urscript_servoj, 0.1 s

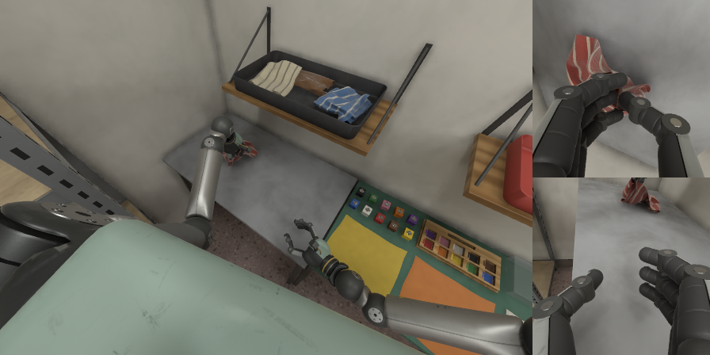R joints 46 40 -123 106 40 -6 117, 387 31 81, 48 82 -30, 87 -42 26, 40, tips 0 -30 145, 23 28 147, 0 28 147, -23 28 147. L joints 18 5 18 91 -17 -87 -10, 625 388 114, 36 9 -93, -93 16 -34, 0, tips 0 6 143, 23 -3 144, 0 -11 147, -23 -3 144. Torso joints 788. Base. Head 23 54. Camera 121 28 765, 53 22 -81, 39 -92 0
servoj([0.8031, 0.7006, -2.1453, 1.8570, 0.7003, -0.1132, 2.0469]) # right
rq_move(174) # right
set_thumb([0.000, -0.030, 0.145]) # right
set_index([0.023, 0.028, 0.147]) # right
set_middle([0.000, 0.028, 0.147]) # right
set_ring([-0.023, 0.028, 0.147]) # right
servoj([0.3127, 0.0885, 0.3156, 1.5823, -0.3041, -1.5266, -0.1674]) # left
rq_move(255) # left
set_thumb([0.000, 0.006, 0.143]) # left
set_index([0.023, -0.003, 0.144]) # left
set_middle([0.000, -0.011, 0.147]) # left
set_ring([-0.023, -0.003, 0.144]) # left
set_torso([0.788])
set_base([0.000, 0.000, 0.0000])
set_head([0.3971, 0.9499])

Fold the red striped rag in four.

rq_move(172) # right
servoj([0.2578, 0.0453, 0.3157, 1.7067, -0.2908, -1.5959, -0.1397]) # left
set_thumb([0.000, -0.001, 0.139]) # left
set_middle([0.000, -0.003, 0.143]) # left
set_head([0.3946, 0.9482])
